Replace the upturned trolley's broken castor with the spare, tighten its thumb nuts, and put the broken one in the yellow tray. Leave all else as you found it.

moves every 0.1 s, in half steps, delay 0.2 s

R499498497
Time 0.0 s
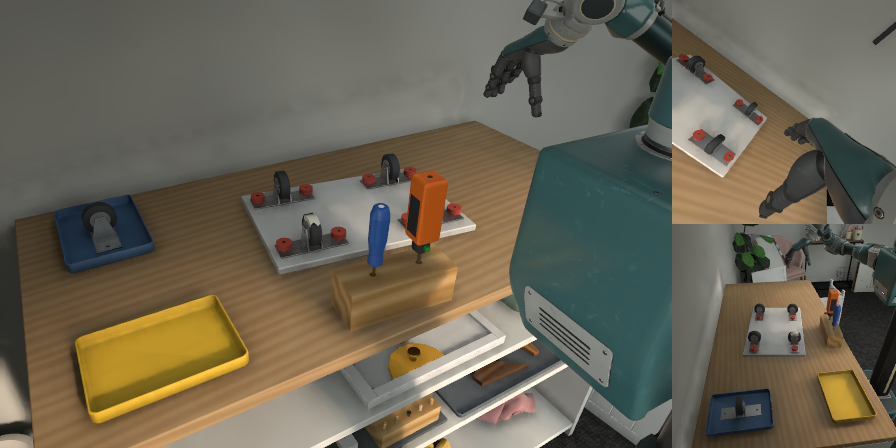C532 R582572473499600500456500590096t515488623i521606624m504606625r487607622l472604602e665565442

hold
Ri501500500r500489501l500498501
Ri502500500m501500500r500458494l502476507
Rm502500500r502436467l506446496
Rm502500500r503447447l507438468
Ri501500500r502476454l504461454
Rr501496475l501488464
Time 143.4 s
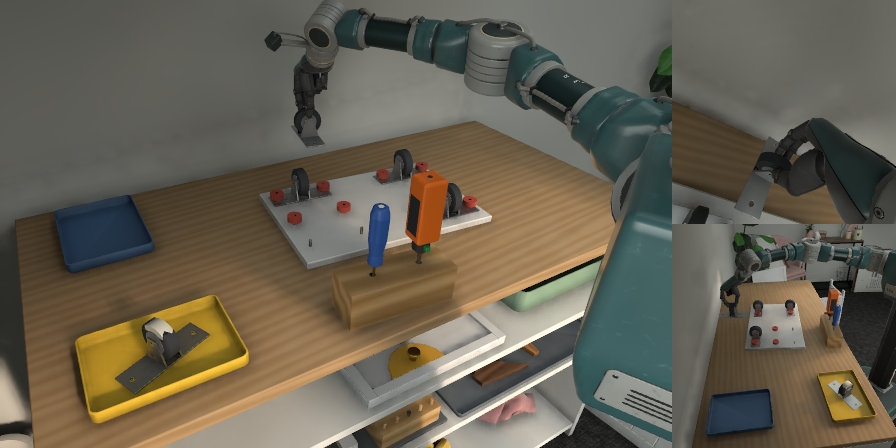C532 R488595522500600500470500595016t515531624i523561625m506562625r490542556l478542551e567549453

hold
hold
hold
hold
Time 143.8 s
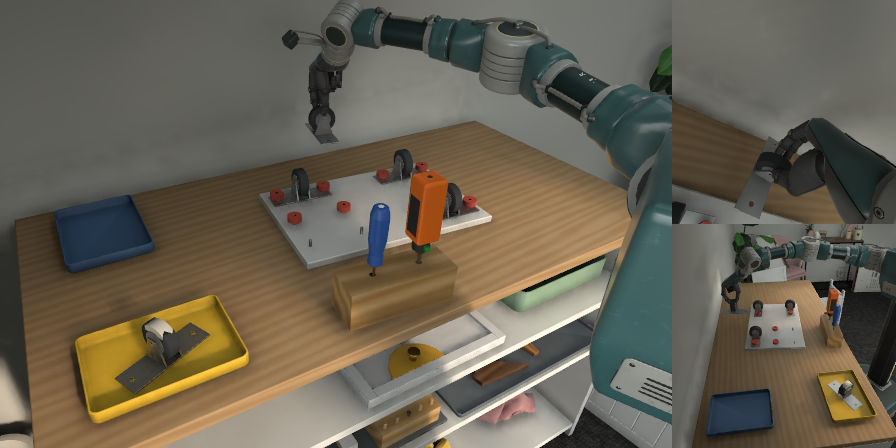C532 R494595524500600500471500596016t515531624i523561625m506562625r490542556l478542551e572549455

hold
hold
hold
R503498465500478500500
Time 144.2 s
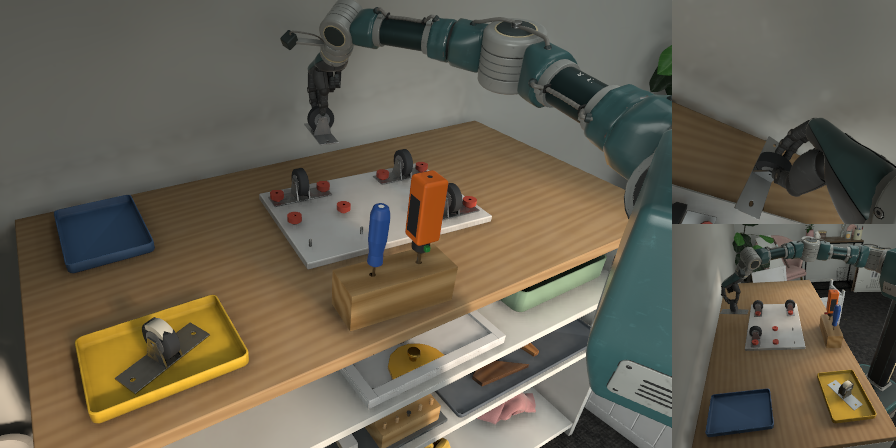C532 R493595524500600500471500596016t515531624i523561625m506562625r490542556l478542551e572549456

R509498430500454500500
R515496405500436500500
R514496391500426500500
R510498383497422501500e578510514
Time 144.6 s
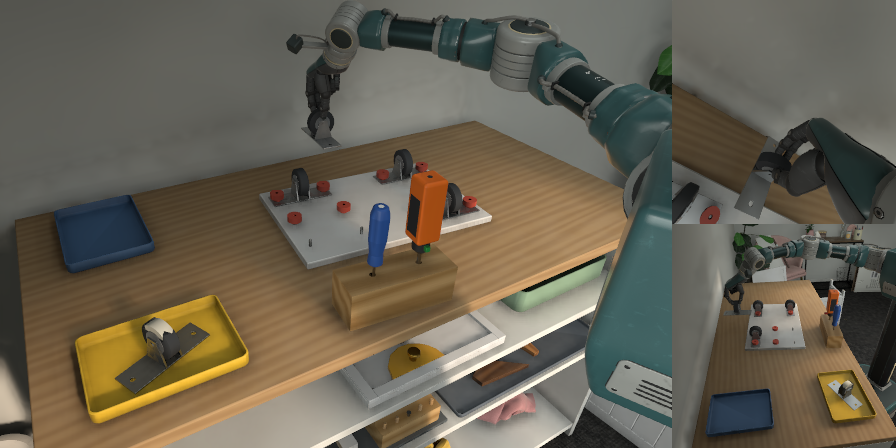C532 R494596518501600500456500590016t515531624i523561625m506562625r490542556l478542551e581549459

R510498383497420501500e561510509
R510496383498418499500e547514506
R510496383498420499500e533518505
R510498385498420499500e523518503
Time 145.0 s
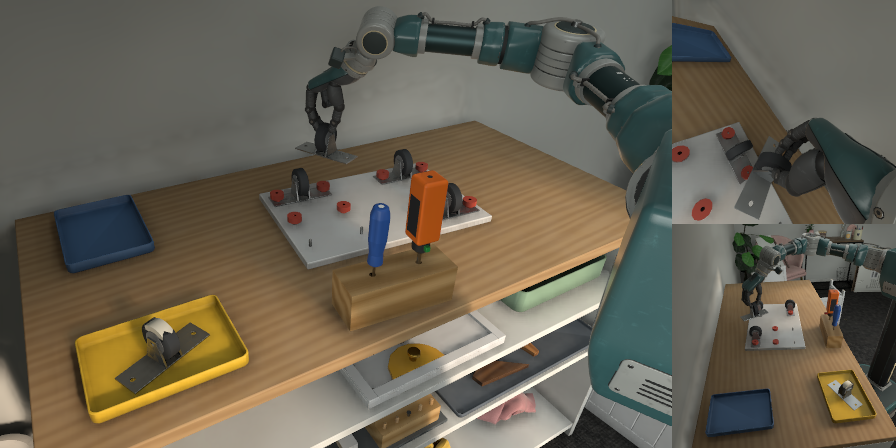C532 R497596495500600501415500552016t515531624i523561625m506562625r490542556l478542551e599550462

R509504387498420499500e510518502
R509520396497428501500e499518502
R508538411497438501500
R506548436498454499500
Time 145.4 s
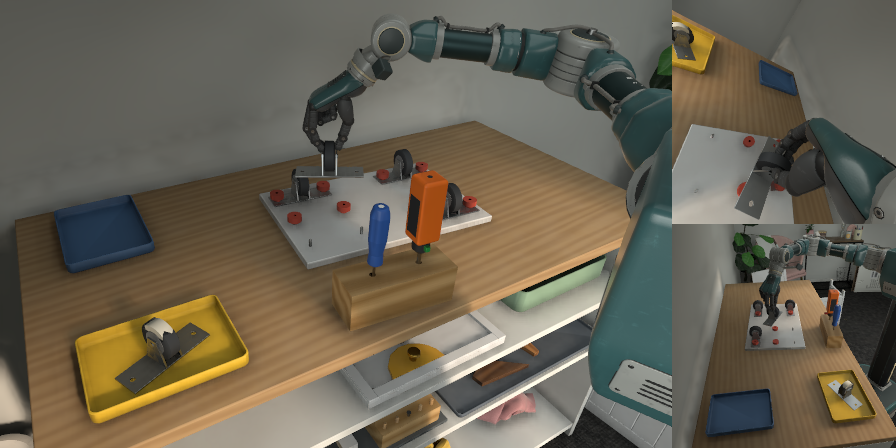C532 R499596471500600501400500496016t515531624i523561625m506562625r490542556l478542551e604554463

R504548458498472499500
R503534477498486499500
R501516487498492499500
R501504492
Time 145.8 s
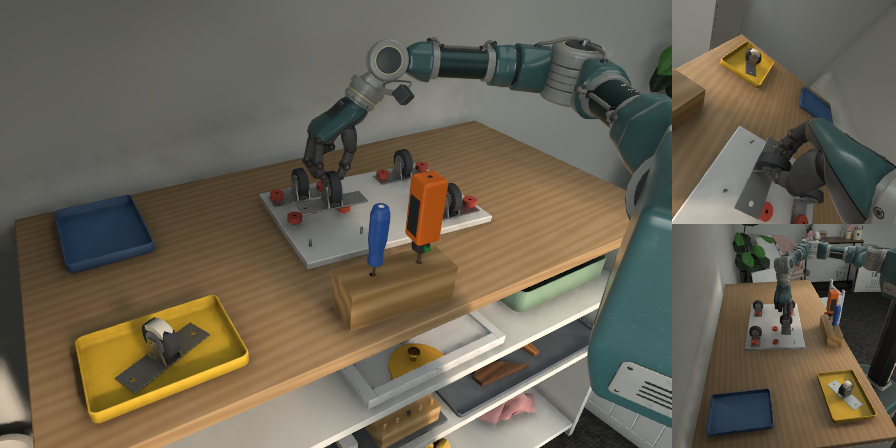C532 R500605457500600501407500462016t515531624i523561625m506562625r490542556l478542551e603558463

hold
R501500498
hold
hold
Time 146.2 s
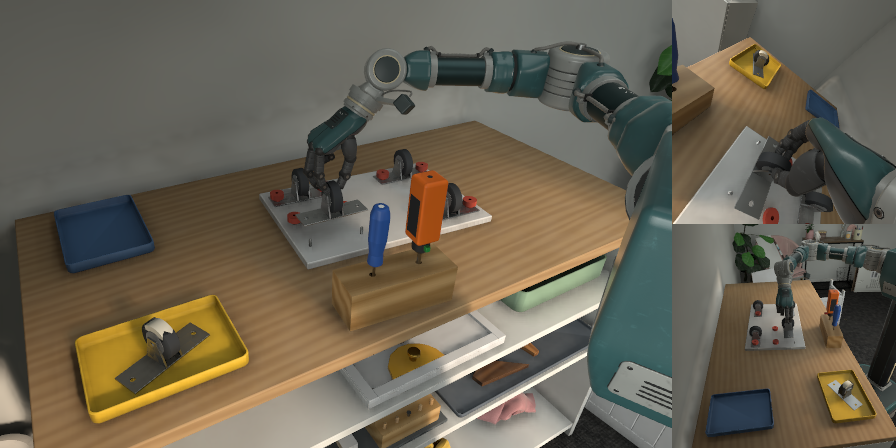C532 R500608456500600500409500459016t515531624i523561625m506562625r490542556l478542551e603559463

hold
R501498496
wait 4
R499498497
hold
hold
hold
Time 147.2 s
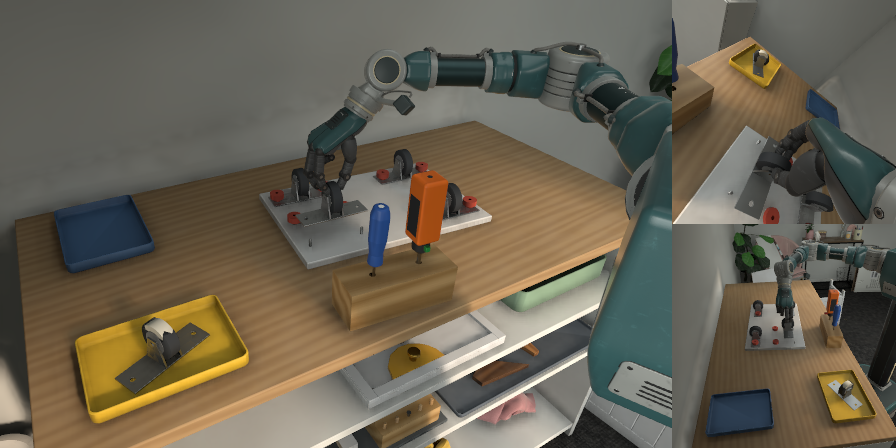C532 R500608456500600500409500459016t515531624i523561625m506562625r490542556l478542551e603560463

R506504481
R512510466
R513516462
R510516470500502500500
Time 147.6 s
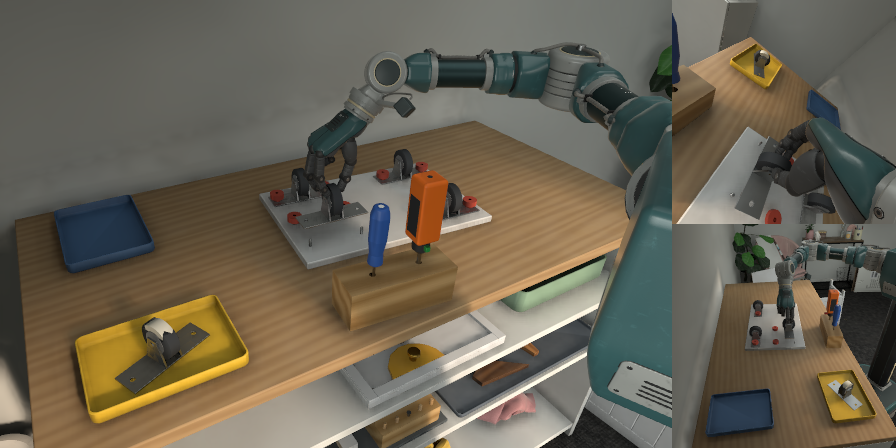C532 R501609454500600500409500459016t515531624i523561625m506562625r490542556l478542551e603560463

R505514483
R503510493
R501506496
hold
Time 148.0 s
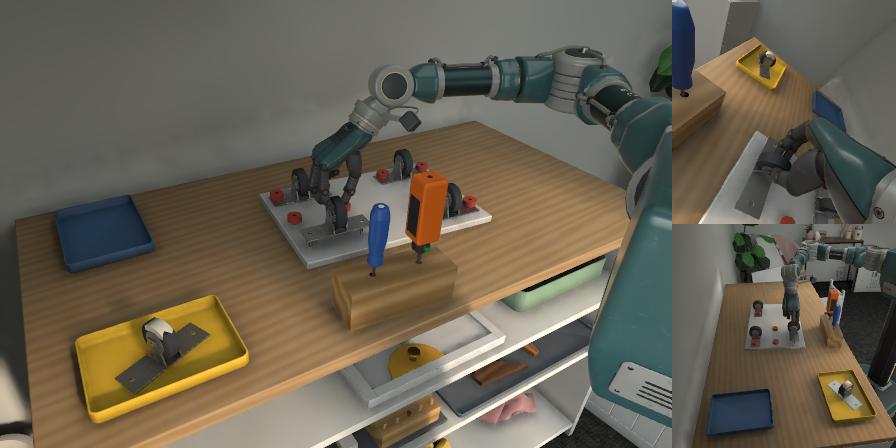C532 R502613449500600500408500460016t515531624i523561625m506562625r490542556l478542551e605561463

hold
R500498496
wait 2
R501498498
hold
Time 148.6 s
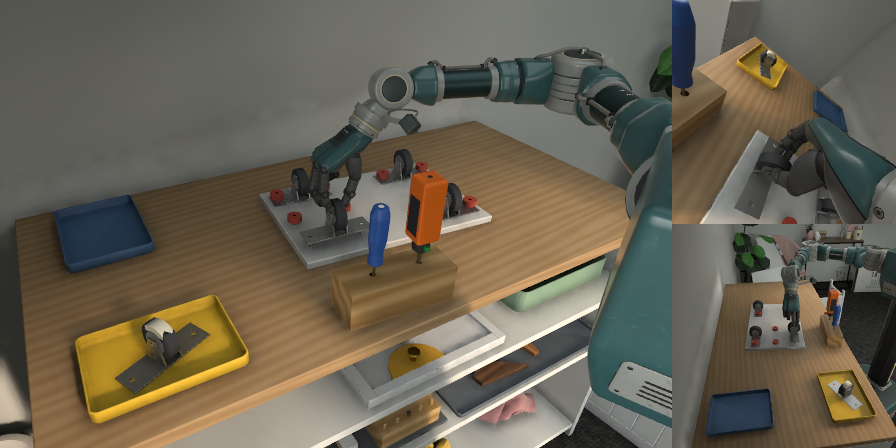C532 R502614449500600500408500460016t515531624i523561625m506562625r490542556l478542551e605561463

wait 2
R501500496
hold
R503500497
R501502496
R501504496
R499504497
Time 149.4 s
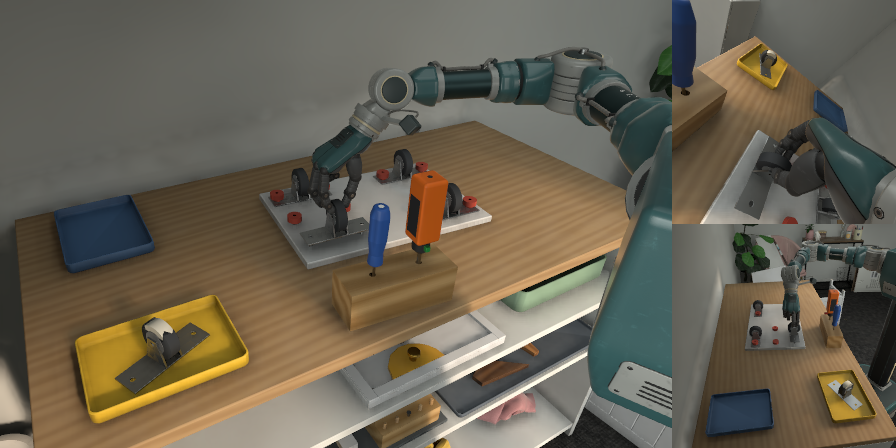C532 R503614449500600500408500460016t515531624i523561625m506562625r490542556l478542551e605561463

R501504498
R501504496
R501504496
R501506498
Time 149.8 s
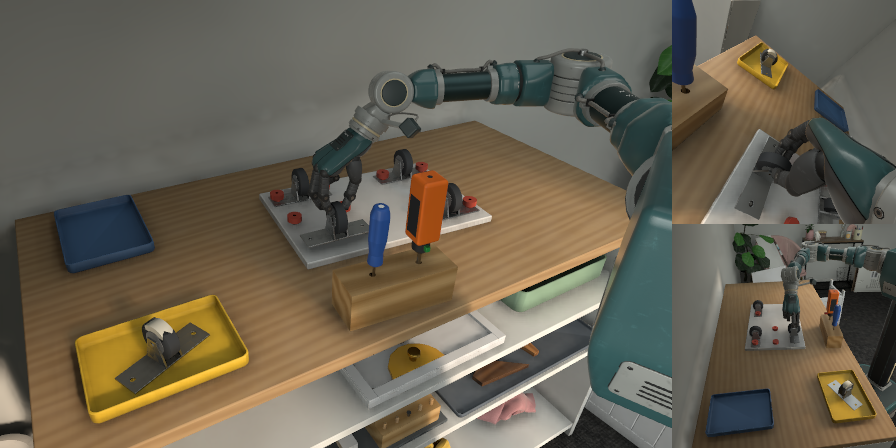C532 R503615449500600500408500460016t515531624i523561625m506562625r490542556l478542551e605562463

R501506498
R501506496e502498501
R500504496e500496500
R499502497
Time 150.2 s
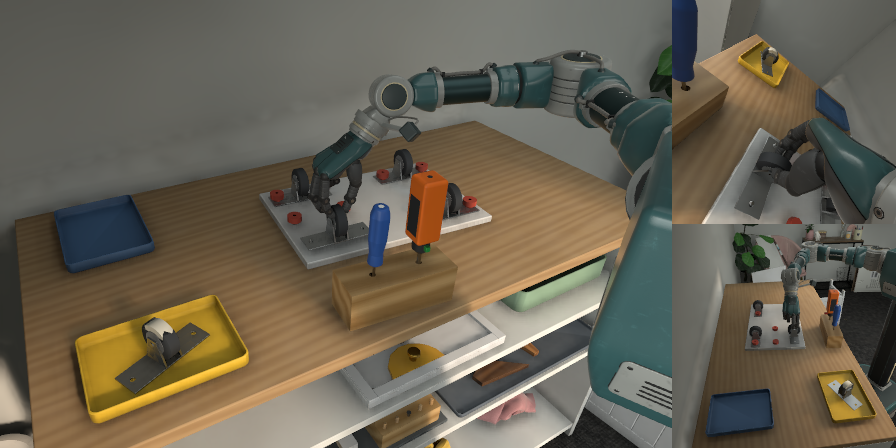C532 R503617449500600500408500460016t515531624i523561625m506562625r490542556l478542551e605563463

R501504498
R501506498
R501506496
R501504496
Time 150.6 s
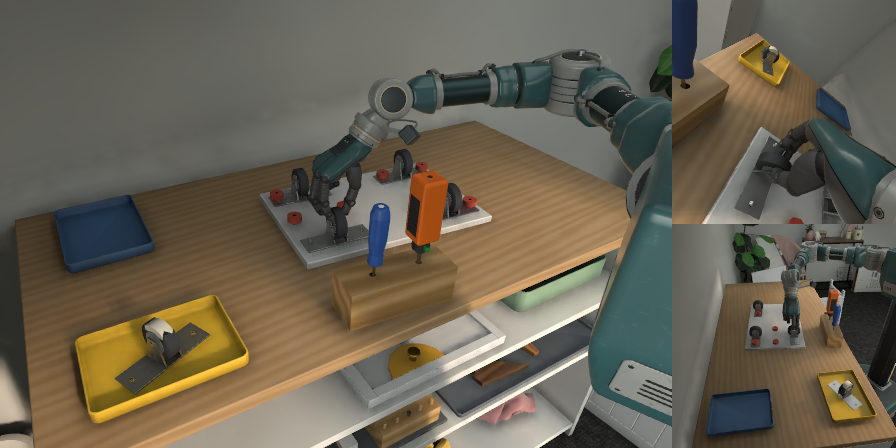C532 R503618449500600500408500460016t515531624i523561625m506562625r490542556l478542551e605562463

R501504496
R501498498
hold
hold
hold
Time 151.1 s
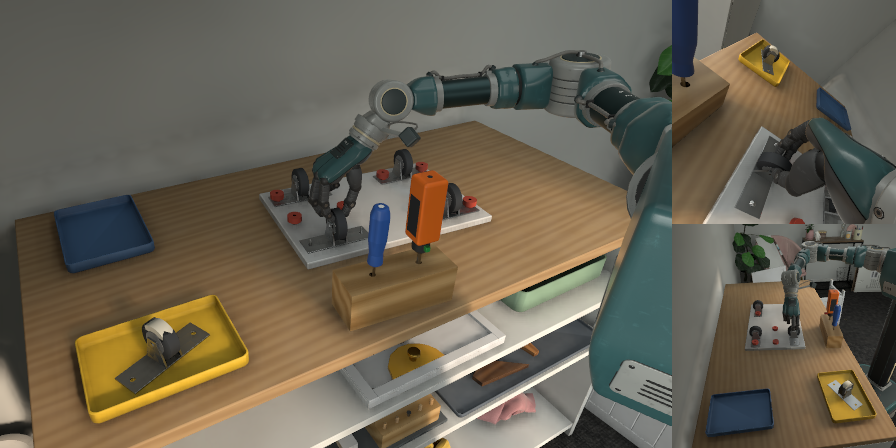C532 R503619449500600500408500460016t515530624i523561625m506561625r490542556l478542551e605562463

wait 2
R500498496t501513496i499493498m499495498r500501500
Rt500504499i500498499m500498499
R501496496t500499500i500501500m500501500r500499500
Rt500499500i500502500m500502500r500499500
R501494498501500503500t500499500i500502500m500502500
R499490497t500498500i500502500m500502500
R499468497500500500500t500494500i500507500m500506500r500500502l500499501
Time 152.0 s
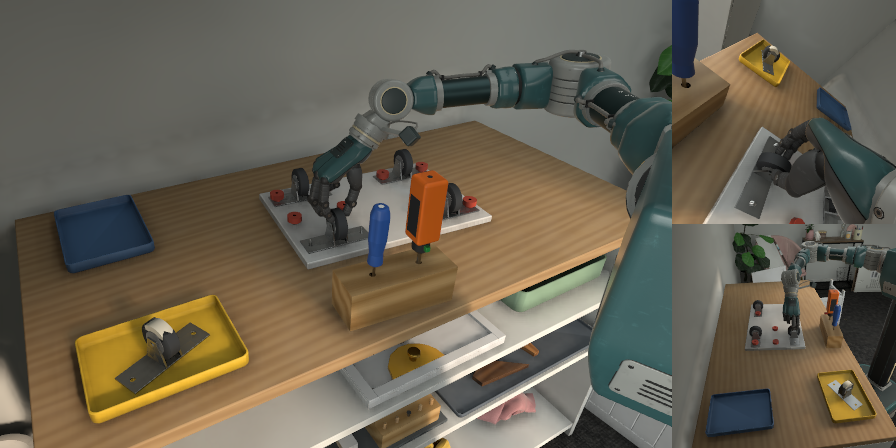C532 R503619449500600500408500460020t515528624i524563625m506563625r490541556l478542551e605562463

R497442501i500507500m500506500l500498504
R488432523t500496500m500505500r500499506l501497504
R477440551r500499504l501499505
R467462577
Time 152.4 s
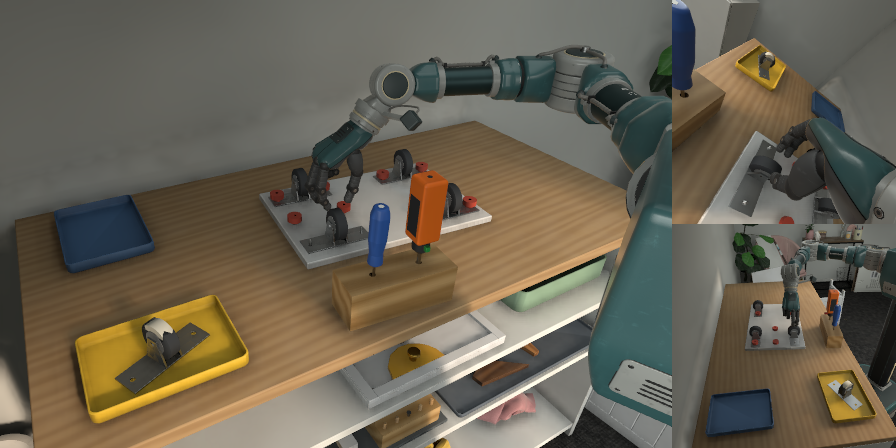C532 R502610450499600500408500460031t515523624i524569625m506569625r490541558l478540553e605561463

R459484591r500500502l500500503e446496495
R457494597r500500502
R458494593502498501500r500500502l500500502
R464504585r500500502l501500502
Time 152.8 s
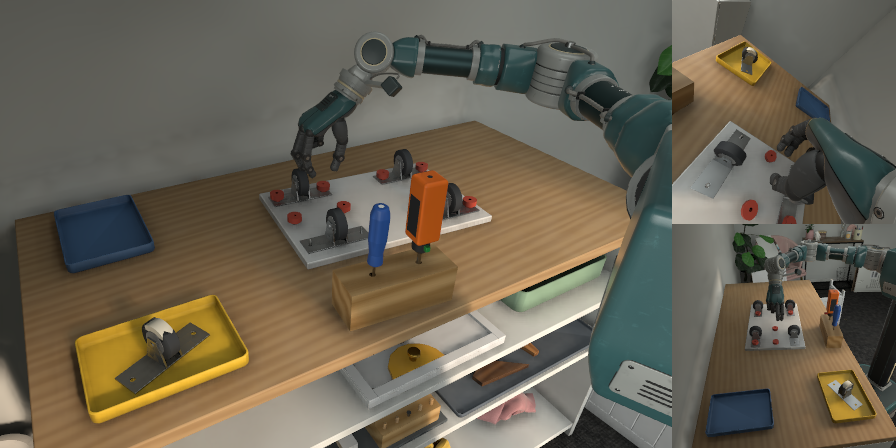C532 R494603467500600499409500460033t515522624i524571625m506570625r490540562l478539557e597559463

R468512573r500500502
R476518559r500500502
R480518544
R490514526503500499500
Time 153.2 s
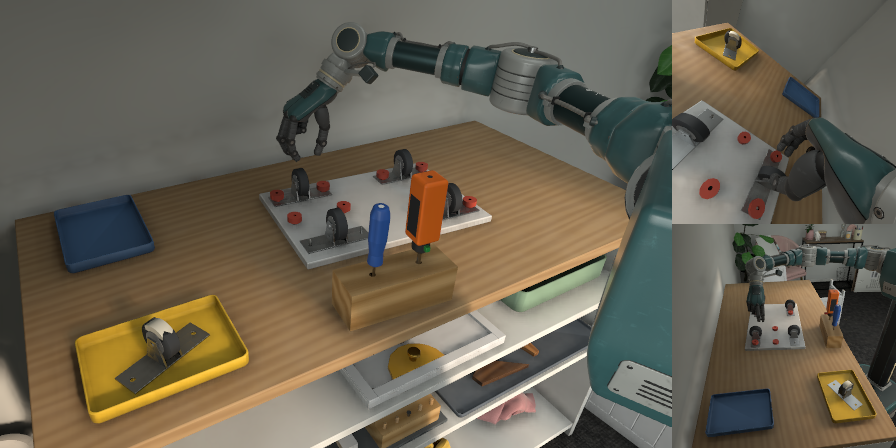C532 R486605485499600499409499459033t514522624i524571625m506570625r490540565l479539559e581560460

R496506511
R499500502
R501500498
hold
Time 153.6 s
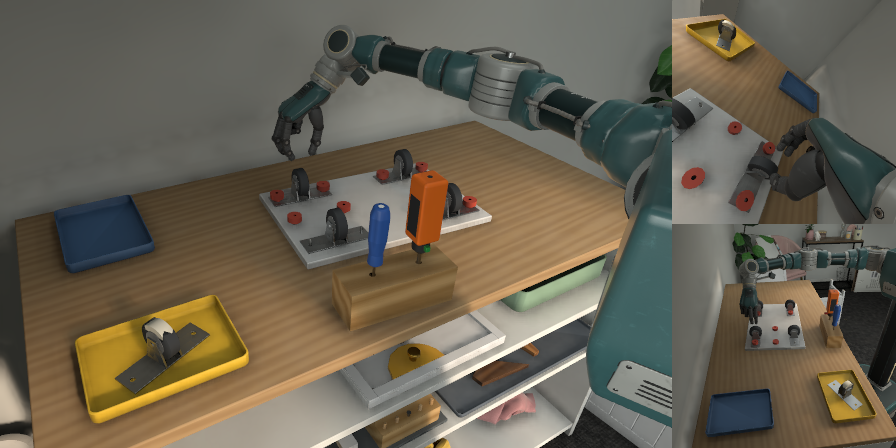C532 R484607491500600500409500459033t514522624i524571625m506570625r490540566l479539560e571562456

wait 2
R501498496
R501502496
R501526496
R500552494
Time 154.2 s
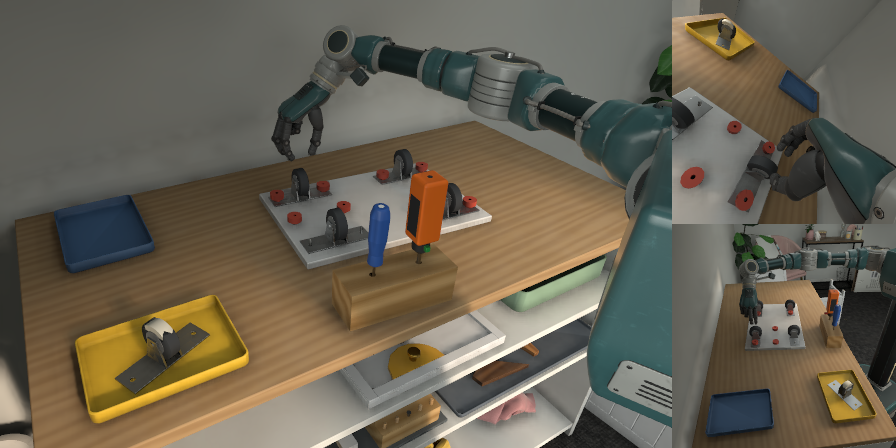C532 R484608491500600500409500459033t514522624i524571625m506570625r490540566l479539560e571562456

R502556494e497522497
R501544496
R501522496
hold
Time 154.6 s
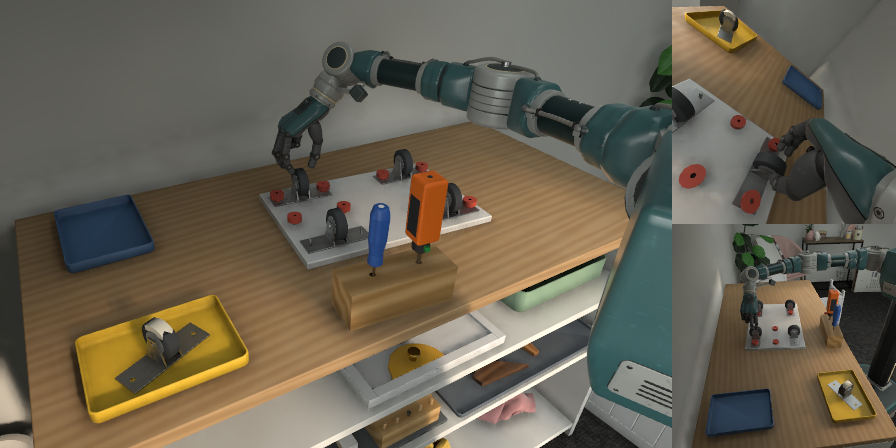C532 R484617491500600500409500459033t515522624i524571625m506570625r490540566l479539560e571566456

hold
hold
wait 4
Rt500506500i500494500m500495500
R504498495t500511500i500489500m500490500
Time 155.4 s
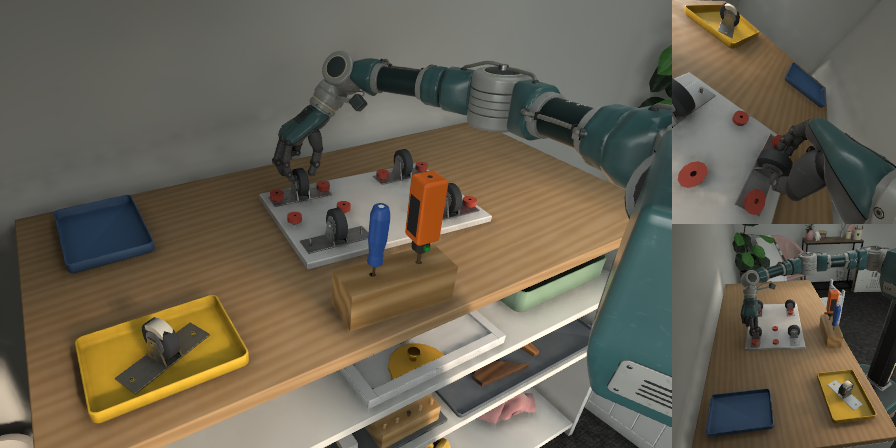C532 R484620491500600500409500459033t514522624i524571625m506570625r490540566l479539560e571567456

Rt500512500i500489500m500489500
Rt501509498i499496499m500497499r500500499l500500499
Rt503519493i498492496m499493496r500500497l500500497
Rt504532485i497485493m499487492
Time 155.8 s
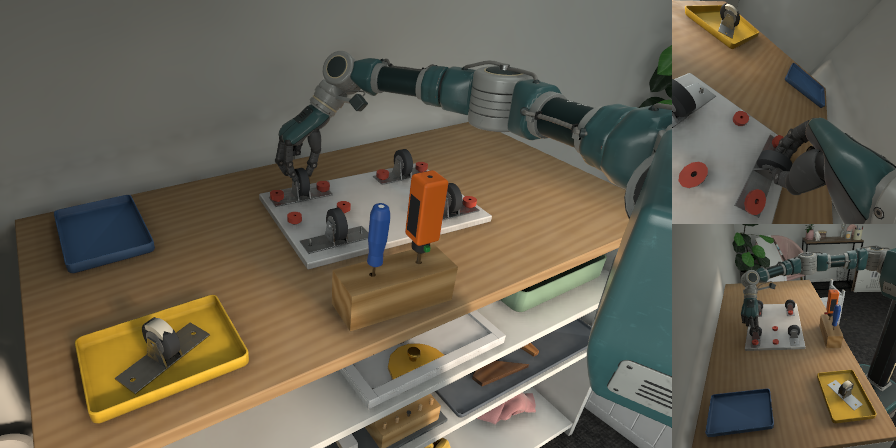C532 R484619491500600500409500459018t514530625i524563626m506563626r490540566l479539560e571567456

R499498497t504533484i498483493m499484492r500500497
R496496499t504533484i498480493m499482492r500500497l501501498
R491496501l501501498
R486496503500502500500r500500497l501501498
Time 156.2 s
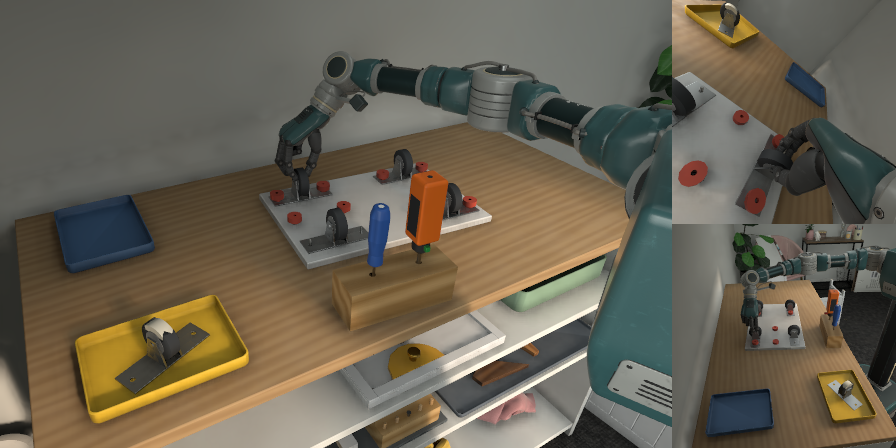C532 R484620491500600500409500459015t515534623i523563625m506563624r490540562l479539557e571567456

R479496509502504501500i497482493r500501497l500500498
R477496510502504501500
R481496503t504535483m500485493r500501497l500500498
hold
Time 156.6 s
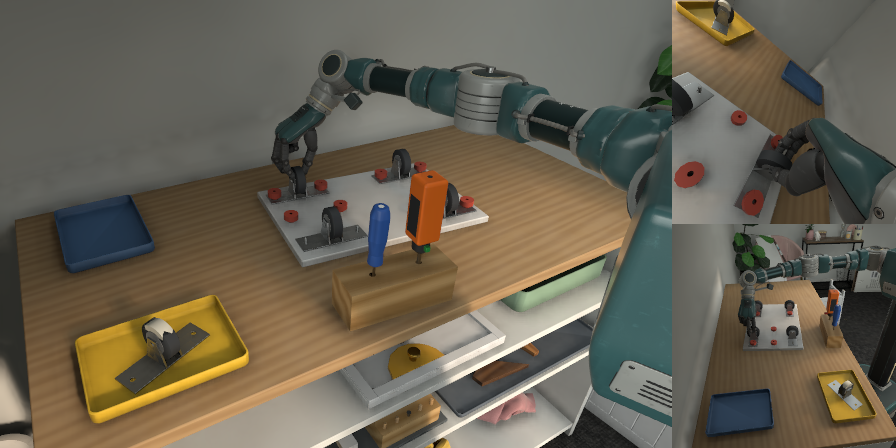C532 R481620493500600500408500460015t515532624i524562625m505562624r490541559l479540554e564567452

hold
Rt503535483r500501499l500501498
hold
hold
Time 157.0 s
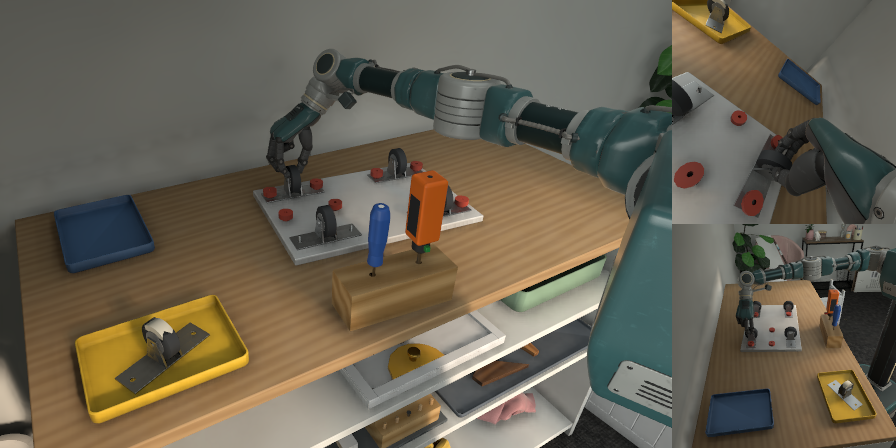C532 R479620494500600500408500461015t515532624i524562625m505562624r490541557l479540552e554567446

R501496492t501519493i498491497m501492496l500500501
R502494490t501500500i500500501m500499500r500499500
R504494491t500499500i500501500m500501500
R506494490t500499500i500502500m499502500
R508494490t500499499i500502499m499502499
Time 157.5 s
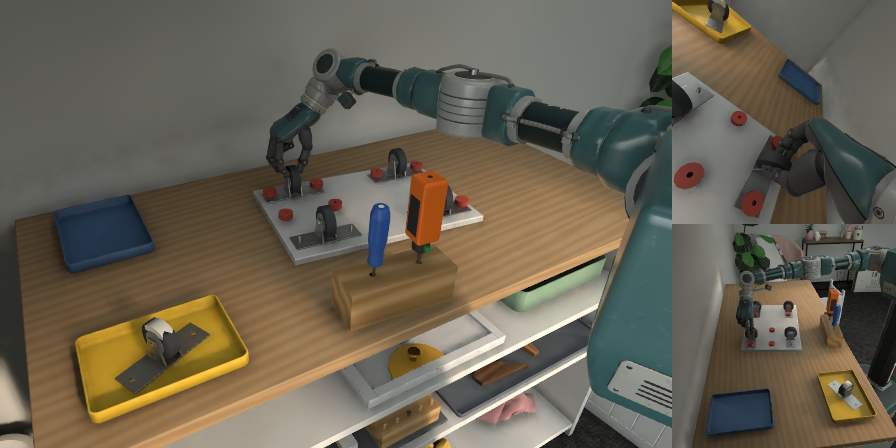C532 R479619494500600500408500461018t516530624i524562626m505562625r490542556l478541552e556567447

R508490490i500503500m500503500
R504468489502504501500t500492500i500508500m500509501r500499502l501498502
R502450484502508501500i500508500m501509501r500499506l501498503
R501460470506514502500m501506501r500500505l500499503
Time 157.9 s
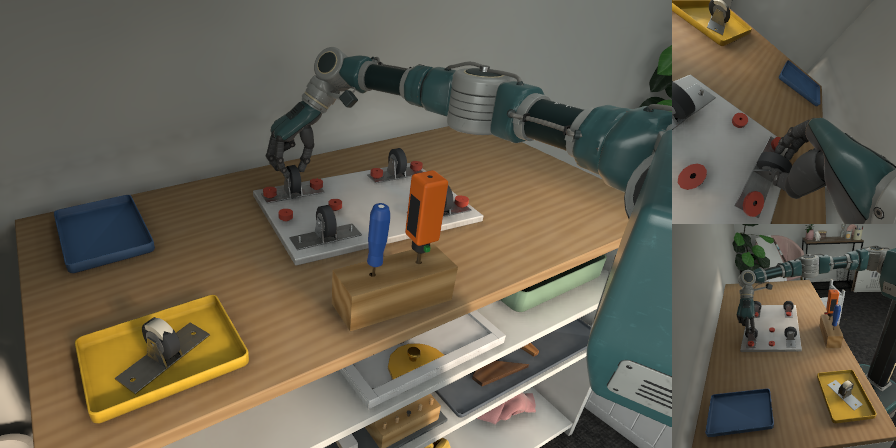C532 R479618493500600500408500461022t515528623i524565625m505565624r490541556l478541552e561566451

R497484458508520501500m501502500r500500504l500500502
R498498452510524502500l500501503
R497498449509524504500i499501500r500500502e547482517
R495502442509526504500r500500502l500500503e539472511
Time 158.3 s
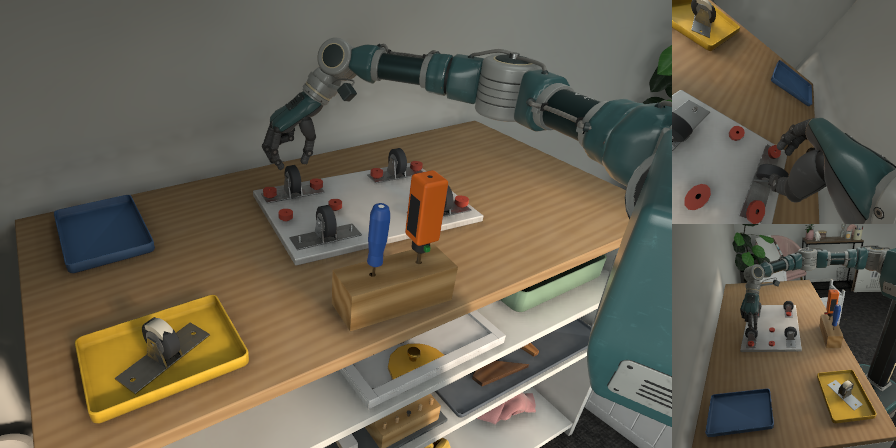C532 R479611487500600505404501472037t515521624i524573625m506573625r491540562l478539555e574563457

R492506428514534503500
R493508422514538502500r500500502
R492506428513534501500l501500501
R494504450508526501500
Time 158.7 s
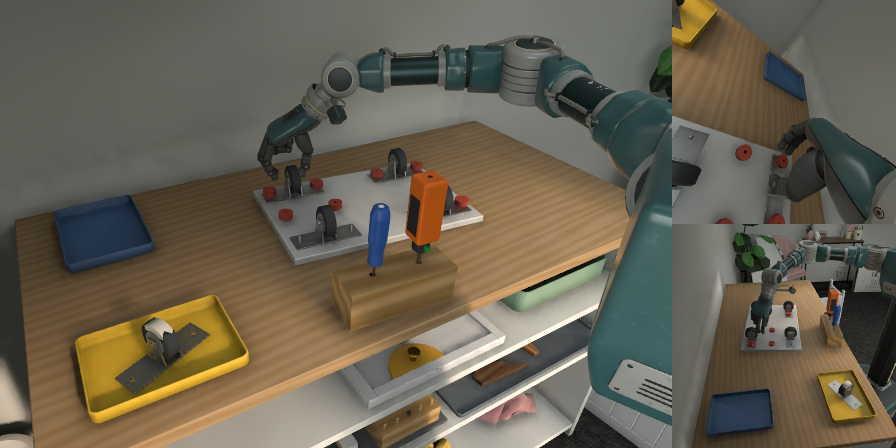C532 R478612475500599515400500495038t515521624i523573625m506573625r491540564l478540559e583556460

R497502471506516502500
R500500485502508501500
R499500491501504498500
R500500494
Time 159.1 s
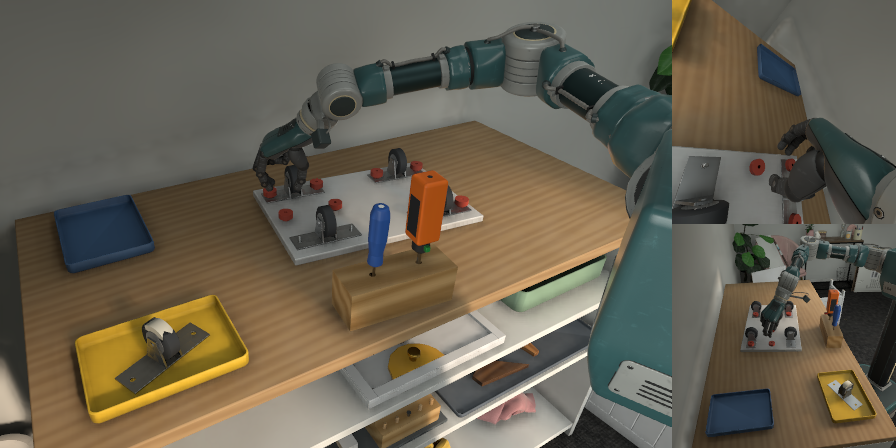C532 R477613466502598521401499511038t515520624i523573625m506573625r491540565l479540559e582551459

hold
R501498496
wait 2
R504530501502490501500t500501500m500499500
R506560502502480501500t500508499i500497500m500496499r499500499l500500499e505528504
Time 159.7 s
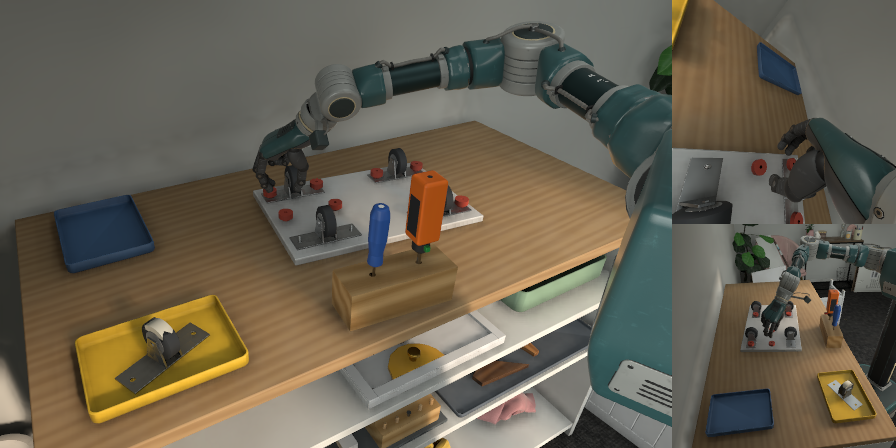C532 R477614465503598520401500512038t515520624i523573625m506573625r491540565l479540559e581551459

R507570503500480500500t500502500i500499500m500499500r499500501l500499500
R504558501500486500500t500499500m500501500
R503538499r500500501
R501518496
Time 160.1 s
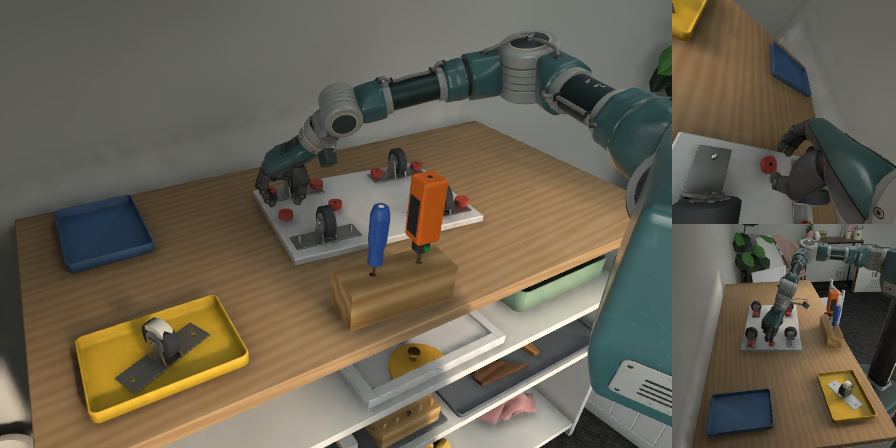C532 R477624466500598521400500502031t515525624i523572625m506570625r490540565l479539559e582555460

R501506496
hold
R501500498
hold
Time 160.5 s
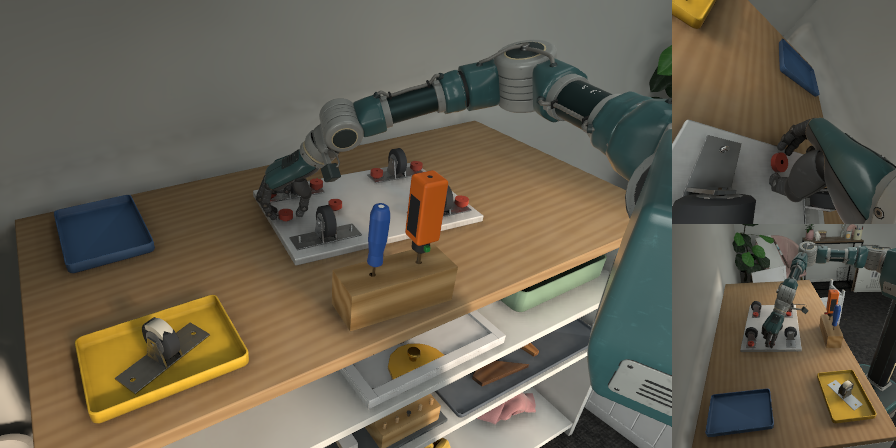C532 R478629466500598521400500499036t515521624i523572625m506573625r490540566l479539559e581559460

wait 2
R501500498500502500500t500504500i500496500m500495500
R500500500
Rt500504500i500496500
R499498497500498500500t500503500i500496500m500496500
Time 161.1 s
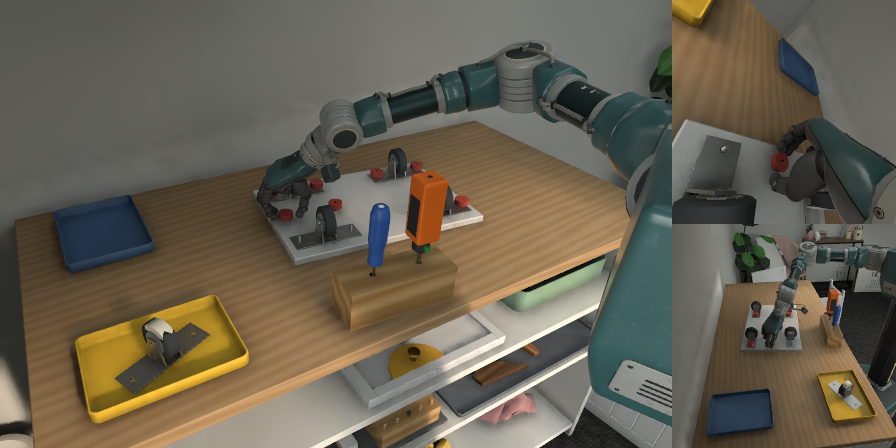C532 R478630467500598521400500500033t515523624i523571625m506570625r490540566l479539559e581559460

Rt500503500
R501494496500498500500t500499500i500501500m501500500
R503474493t501519495i499492498m500492497r500500498l500501499
R504456484t504536485i498483494m499483492r500500497l501500497
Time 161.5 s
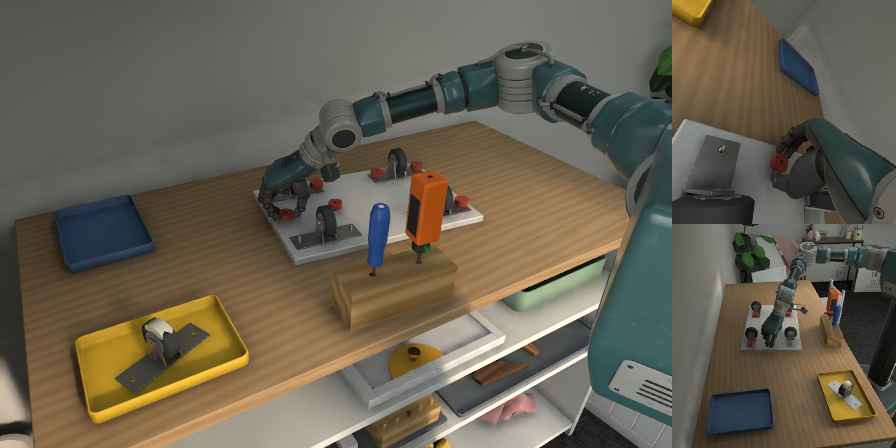C532 R477630467500598521400500499026t515526624i523567625m506566625r490540566l479539559e581559460

R514458454t505542480i497478492m499479490e510476502
R522474425t504536483i497480493m499481491r500500497l501501497e516476502
R523488421t503533485r500500497l501500497e508488501
R520494435t502528489i498483495m499484494e508492501
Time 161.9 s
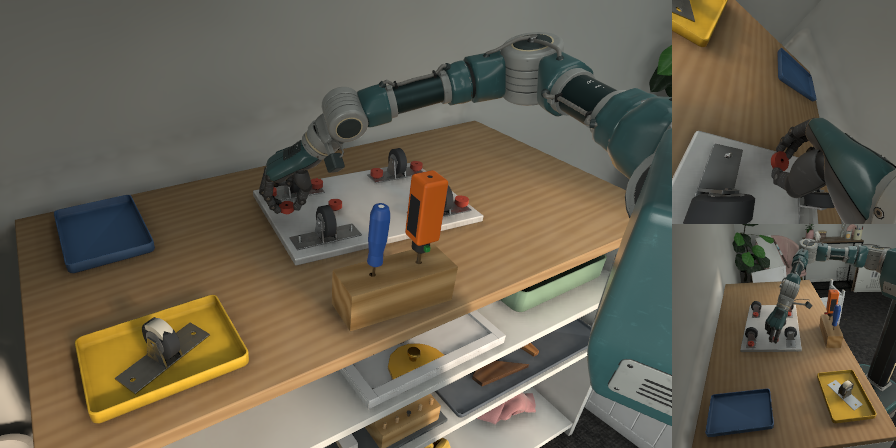C532 R480622460500598521400500498021t516530623i523566625m506565625r490540563l479539557e583555460

R513496458t501522492i499487496m501488495r500500497l500500498
R504498478t501517495i500490498m501491497l500500498
R502500490t500512497i500492498m501493498r500501497l500500498
Rt499508498i499495499m501495499l500501498
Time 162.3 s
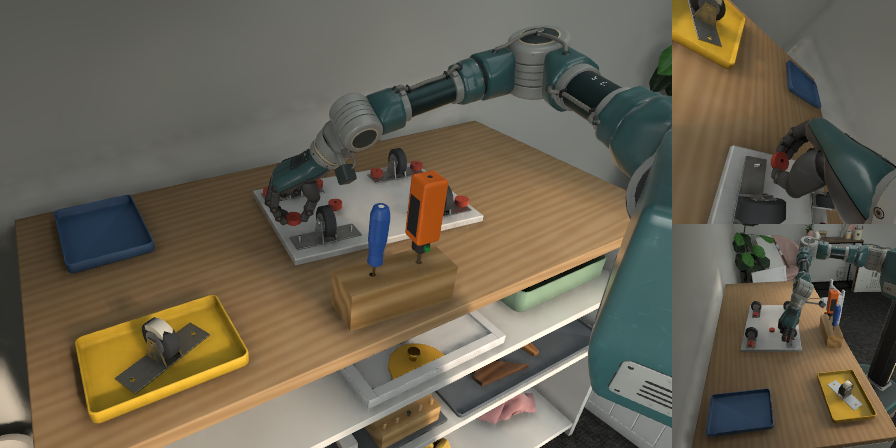C532 R483621449500598521400500499021t516530624i523566625m505565625r490540560l479539554e585553460

R502498494t499506499i499496499m501496499r500501498
Rt500505499i499498499m500497499r500501499
Rt500504499m500498499r499502499l500501500
Rr499501500
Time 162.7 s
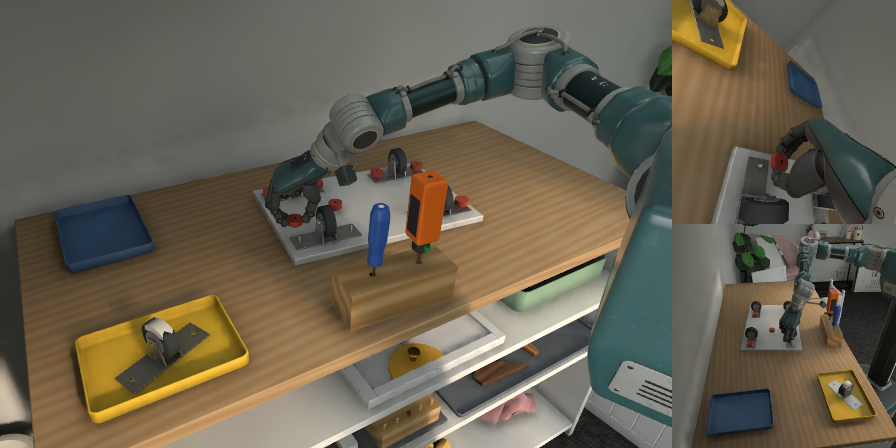C532 R483621448500598521400500498023t514527624i524566625m507565625r490541557l479540552e585553460

Rt501507498i500497499m500496498r500501501l500500501
Rt501512497i499495499m500494498
Rt502518495i499492498m500491497r500501500
Rt502522493i498489497m499489496r500501499l500501499
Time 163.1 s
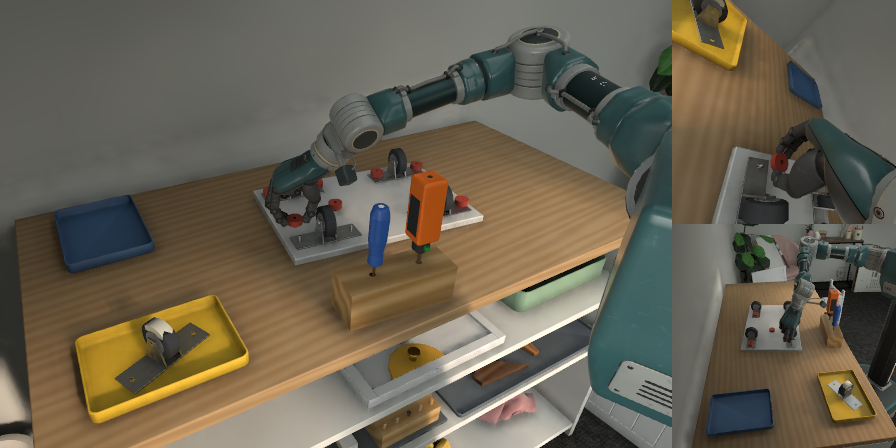C532 R483621448500598521400500498023t515527624i524566625m506565625r490542558l478541552e585553460

hold
Rr500500498
Rt502519494i499490497m500490496
Rt502517495i499491498m500491497
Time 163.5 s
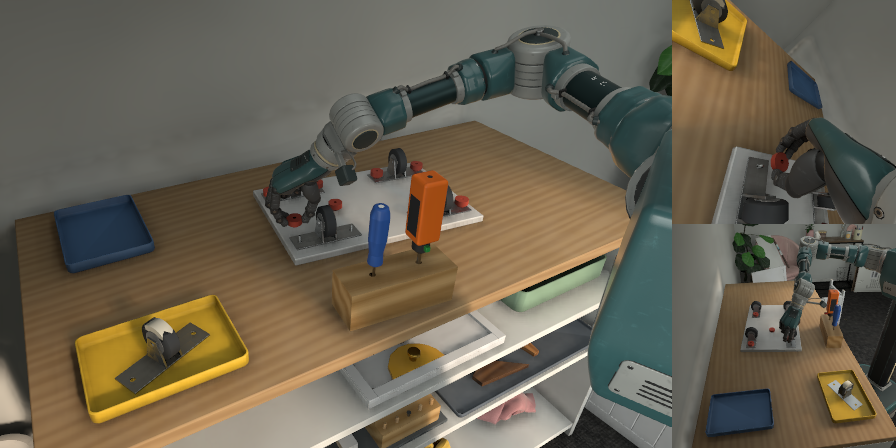C532 R483621448500598521400500498022t515528624i523565625m506565625r490543557l478542552e585553460

R499500497t502516496
Rt501515496i499492498m500492497
R501500498t501513497i499493498m500493498
Rt501510497i499495498m501495498
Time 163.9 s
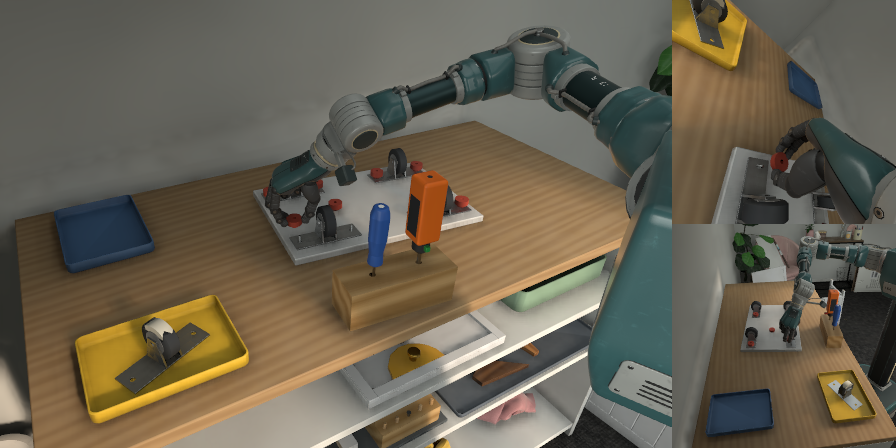C532 R483622448500598521400500498022t515528624i524565625m506565625r490543556l478542551e585553460

Rt500508498i499496499m501496499
Rt500507499m500497499
R506502491t500509498m500496498
R515508484t501511498m500495498
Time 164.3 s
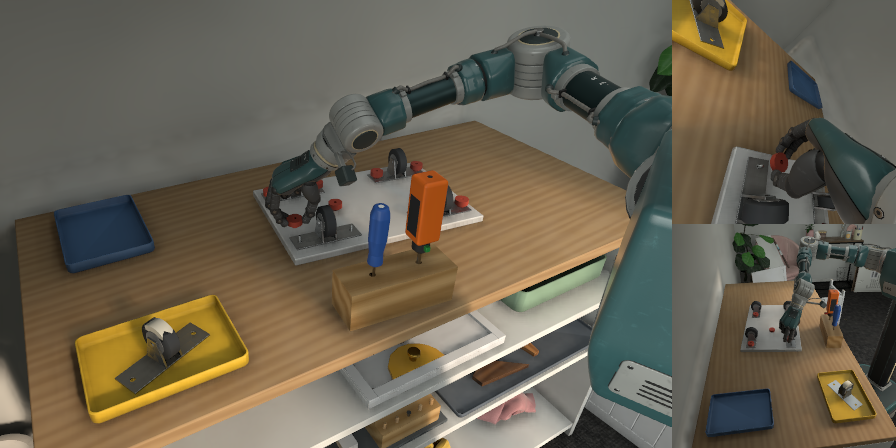C532 R483622448500598521400500498023t515527624i524565625m507565625r490543556l478542551e585553460

R516512483t501509498m500496498
R509512489t501508498i499496499m500496499
R502508494i499497499m500497499
R501504498t500507498r500500501
